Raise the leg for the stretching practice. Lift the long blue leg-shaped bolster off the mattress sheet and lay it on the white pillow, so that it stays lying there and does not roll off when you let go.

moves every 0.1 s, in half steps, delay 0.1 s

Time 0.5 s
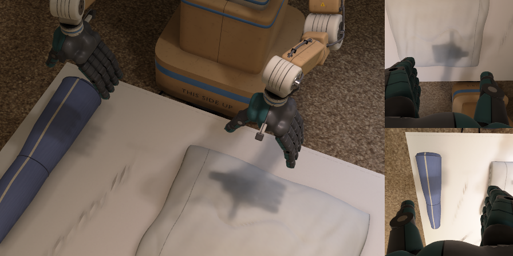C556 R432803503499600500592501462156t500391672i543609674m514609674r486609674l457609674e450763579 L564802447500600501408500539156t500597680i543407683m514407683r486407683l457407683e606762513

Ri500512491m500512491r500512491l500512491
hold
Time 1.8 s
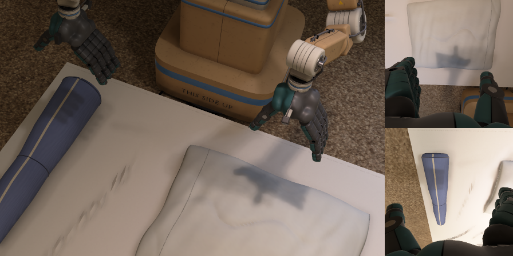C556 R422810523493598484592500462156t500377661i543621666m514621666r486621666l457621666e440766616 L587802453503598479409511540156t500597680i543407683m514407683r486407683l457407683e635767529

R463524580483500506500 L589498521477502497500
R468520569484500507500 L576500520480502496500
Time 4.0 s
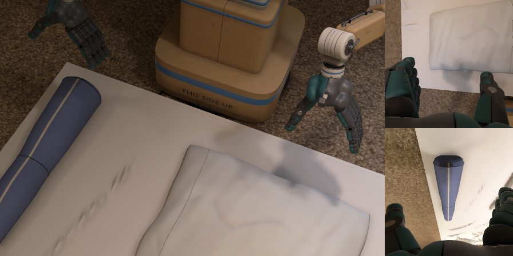C556 R413823542488595470592500462156t500377661i543621666m514621666r486621666l457621666e434762644 L608809458505592461410521538156t500597680i543407683m514407683r486407683l457407683e660765542

R501548503500500500500e496540494 L501548503e500540494
R499542502e491536494 L501542503500500500500e504536491
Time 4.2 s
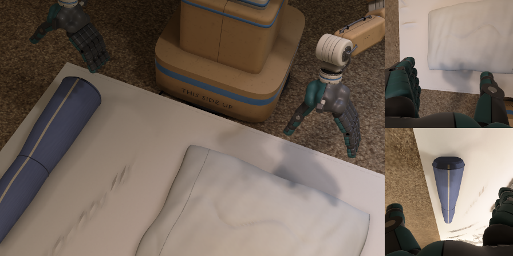C556 R413829542488595471592500462156t500377661i543621666m514621666r486621666l457621666e433767644 L608815458505592462410521538156t500597680i543407683m514407683r486407683l457407683e661769542

R499538502500500500500e489532495 L502538501e507532488
R501536503e489532495 L500536500e507532488
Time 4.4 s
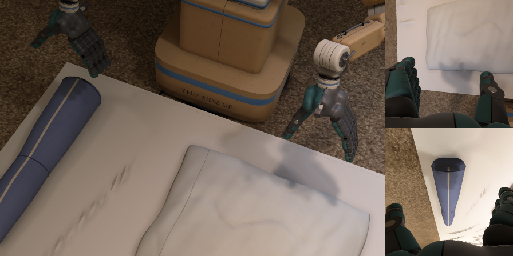C556 R413834542488595471592500462156t500377661i543621666m514621666r486621666l457621666e432770644 L608820458505592462410521538156t500597680i543407683m514407683r486407683l457407683e662772541

R501538503e489532495 L502538501e507532488
R500538500e489532495 L502538501e507530488
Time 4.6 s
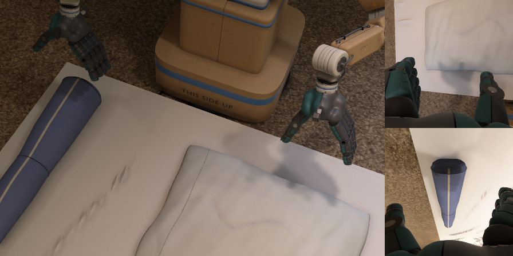C556 R413839542488595471592500462156t500377661i543621666m514621666r486621666l457621666e430773644 L608824458505592462410521537156t500597680i543407683m514407683r486407683l457407683e664775540

R500538500e487530495 L500536500e507528488
R499534502e485528494 L500534500e508526486
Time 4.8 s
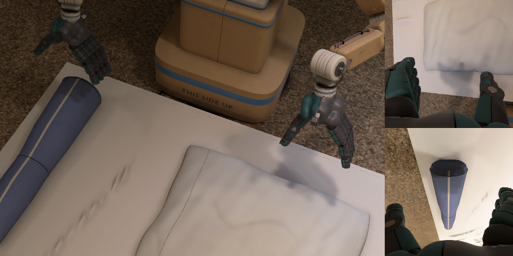C556 R413843542488595471592500462156t500377661i543621666m514621666r486621666l457621666e429775644 L609829458505592462410521538156t500597680i543407683m514407683r486407683l457407683e665777539

R500534500e487526495 L502534501e508526486
R500534500e485526494 L502534501e508524486
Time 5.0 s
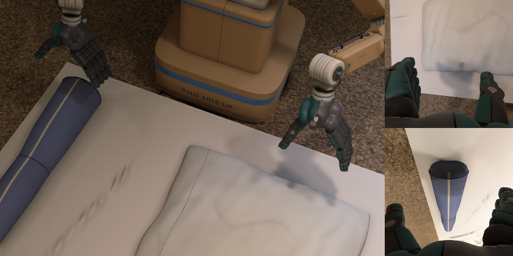C556 R413847542488595471592500462156t500377661i543621666m514621666r486621666l457621666e427778644 L609833458505592462410521537156t500597680i543407683m514407683r486407683l457407683e667779538

R500534500e485526494 L500534500e509524484
R500530500e483520495 L500530500e509520482
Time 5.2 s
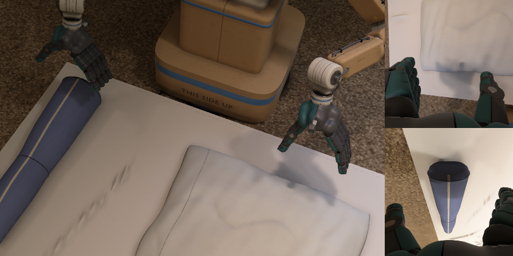C556 R413852542488595471592500462156t500377661i543621666m514621666r486621666l457621666e425780644 L609837458505592462410521537156t500597680i543407683m514407683r486407683l457407683e668781536

R498522499e476512495 L500522500e515508478
R498510499497500501500e478502495 L501510498497500501500e514498477
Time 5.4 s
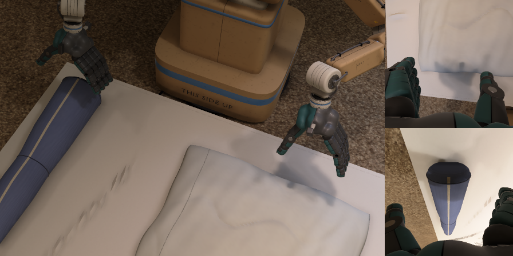C556 R413855542488595471592500462156t500377661i543621666m514621666r486621666l457621666e422780643 L608841458505592462410521538156t500597680i543407683m514407683r486407683l457407683e670782534

R499500497 L501500498
L500494500
